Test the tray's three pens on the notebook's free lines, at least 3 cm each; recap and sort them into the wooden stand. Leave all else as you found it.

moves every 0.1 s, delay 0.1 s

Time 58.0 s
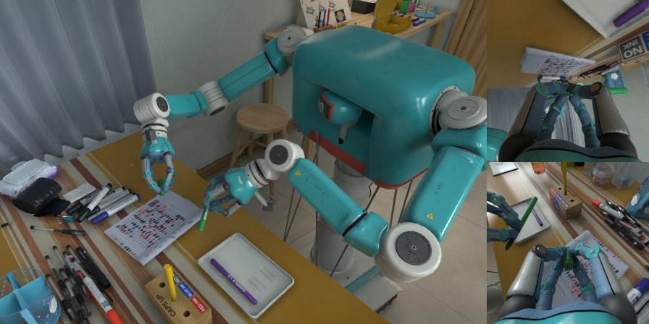C538 R454637405518557420421557522005t500490621i511500622m500508621r492500621e475633508 L482643393423564501540549423008t500511621i512500621m500489621r489500621e573626347

R556472501497472530500t502527478i462495461m507475481r526493479 L519494486539483499500i462499462m501538459r537499462
R556474500497473529500t502527478i462495461m507475481r526493480 L516495489537484500500i462499462m501538459r537499462
R548480498497478524500t502527478i462495461m507475481r526493480 L512495493531487500500i462499462m501538459r537499462
R537486497498483518500t502527478i462495460m507475481r526493479 L508494497523490499500i462499462m501538459r537499462
R522493496499490511500t502527478i462495460m507475481r526492479 L504495501513494500500i462499462m501538459r537499462
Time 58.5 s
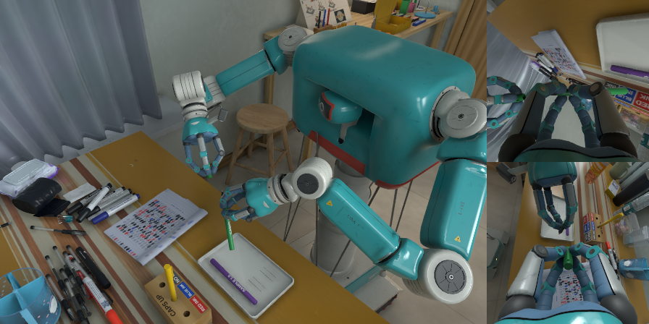C538 R482626405523564427403509478005t500490621i511500622m500508621r492500621e472628507 L491641387421558519556581484008t500511621i512500621m500489621r489500621e590640345

R510497497499495505500t502527477i462495460m507476481r526492479 L502497502505497500500i462499462m501538459r537499462
R504499498t502527478i462495460m507475481r526492480 L500497502i462499462m501538459r537499462
R502499499t502527478i462495460m507475481r526492480 L500497502500500500500i462499462m501538459r537499462
Rt502527477i462495459m507475480r527492479 Li462499462m501538459r538499462
Rt502527477i462495459m507475480r527492479 Li462499462m501538459r538499462
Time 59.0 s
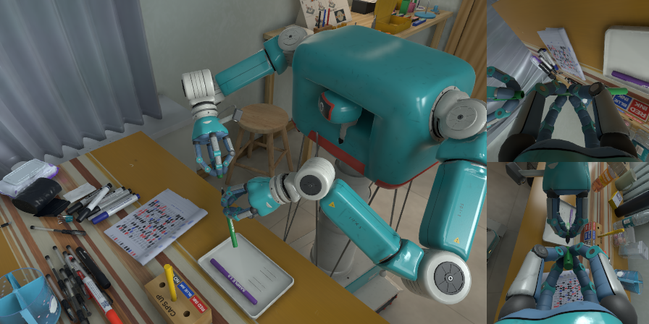C538 R486625404523565428404502471005t500490621i511500622m500508621r492500621e472627504 L492640388420557521557582493008t500511621i512500621m500489621r489500621e591642346

Rt502527477i462495459m507475480r526492479 Li462499462m501538459r537499462
Rt502527477i462495459m507475480r526492479 Li462499462m501538459r537499462
Rt502527477i462495459m507475480r527492479 Li462499462m501538459r537499462
R501500499t502527477i462495459m507475480r527492479 L500497502i462499462m501538459r537499462
R502502498t502527477i461495458m507474480r527492478 L500495503i462499461m501538459r537499461
R502502497t502527477i461495458m507474480r527492478 L500495504i462499461m501538459r538499461
R501502497t502527477i461495458m508474480r527492479 L500495504i462499461m501538459r538499461
